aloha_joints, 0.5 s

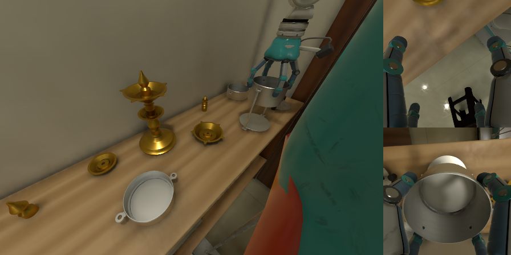R joints 36 121 -76 129 92 -45 -15, 216 -526 157, 0 0 -100, 82 57 0, 104, tips 0 -59 125, 58 0 124, 0 58 124, -58 0 124. L joints 20 98 -38 142 -99 71 -35, 251 382 168, -1 0 -100, 0 -100 0, 126, tips 0 73 123, 73 0 123, 0 -73 123, -73 0 123. Torso joints 502. Base. Head -48 41. Camera 132 -63 324, 50 -56 -66, -74 -67 0
[0.355, 1.713, -0.668, 2.478, -1.736, 1.247, -0.607, 1.00, 0.000, 0.073, 0.123, 0.073, 0.000, 0.123, 0.000, -0.073, 0.123, -0.073, 0.000, 0.123, 0.623, 2.110, -1.321, 2.248, 1.614, -0.783, -0.271, 0.82, 0.000, -0.059, 0.125, 0.058, 0.000, 0.124, 0.000, 0.058, 0.124, -0.058, 0.000, 0.124, 0.502, 0.000, 0.000, 0.000, -0.838, 0.715]

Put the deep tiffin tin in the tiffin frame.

[0.354, 1.714, -0.668, 2.478, -1.736, 1.246, -0.607, 1.00, 0.000, 0.073, 0.123, 0.073, 0.000, 0.123, 0.000, -0.073, 0.123, -0.073, 0.000, 0.123, 0.542, 1.950, -1.369, 2.172, 1.422, -0.698, -0.140, 0.70, 0.000, -0.050, 0.125, 0.038, -0.005, 0.124, 0.001, 0.042, 0.125, -0.040, -0.006, 0.125, 0.502, 0.000, 0.000, 0.000, -0.837, 0.716]
